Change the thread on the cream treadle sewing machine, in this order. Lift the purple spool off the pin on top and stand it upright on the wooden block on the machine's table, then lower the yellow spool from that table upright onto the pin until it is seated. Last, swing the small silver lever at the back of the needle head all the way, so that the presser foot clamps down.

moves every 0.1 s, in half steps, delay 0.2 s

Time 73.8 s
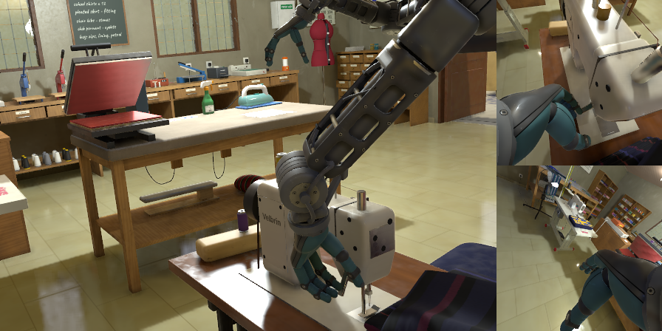C514 R530522653500600501404500528096t515488623i521606624m504606625r487607622e628496694 L532607447558580486552451430044t515483624i521424625m504424625r488423622e574492420

hold
hold
L492498496t500505500i500495500m500494500r500495500
L481494489t500510500i500490500m500490500r500490500
L463484476
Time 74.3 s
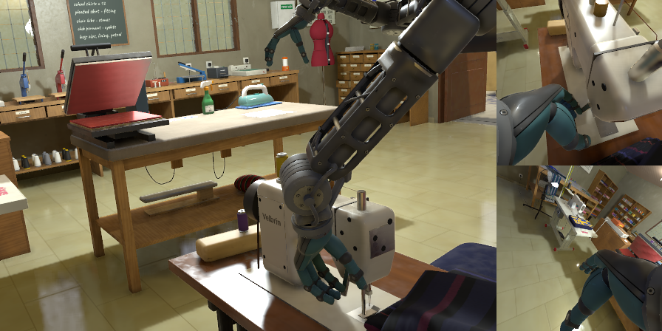C514 R530522653500600501404500528096t515488623i521606624m504606625r487607622e628496694 L532607447558580486552451430045t515484624i521423625m504423625r488422622e574492420

L450472468
L446450466
L450430468
L461424473
L474432482
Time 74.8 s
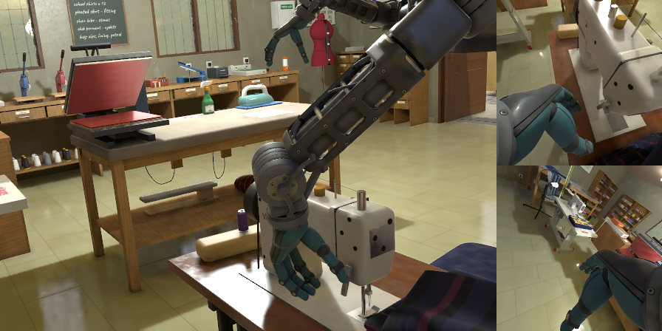C514 R530522653500600501404500528096t515488623i521606624m504606625r487607622e628496694 L520597440558581487552451430063t515493624i521414625m504414625r488413622e572492421

L483452489
L491470494
hold
hold
L500500500
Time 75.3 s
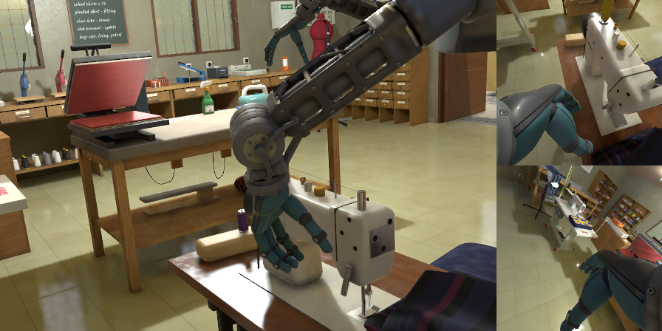C514 R530522653500600501404500528096t515488623i521606624m504606625r487607622e628496694 L515585437558581487552451430063t515493624i521414625m504414625r488413622e574488420

L500500500
hold
hold
hold
hold
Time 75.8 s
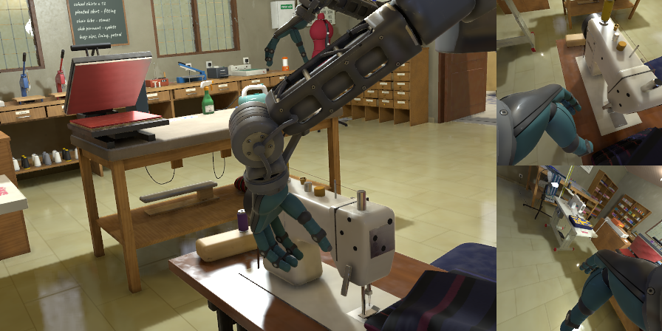C514 R530522653500600501404500528096t515488623i521606624m504606625r487607622e628496694 L515585437558580487552451430063t515493624i521414625m504414625r488413622e574488420

hold
hold
hold
hold
hold
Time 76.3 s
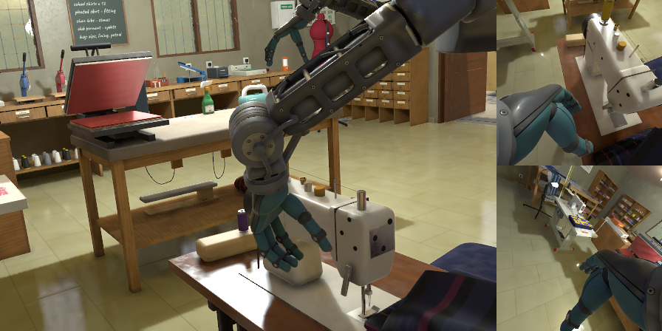C514 R530522653500600501404500528096t515488623i521606624m504606625r487607622e628496694 L515585437558580487552451430063t515493624i521414625m504414625r488413622e574488420

done
